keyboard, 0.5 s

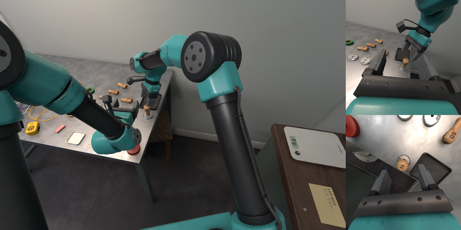R -127 579 622, -28 95 -16, -48 0 88, 66. L -189 487 490, 12 9 99, 99 0 -12, 76. Camera 699, 0 75 66, 100 0 0

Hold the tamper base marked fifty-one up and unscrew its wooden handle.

R> f23 s3 x9
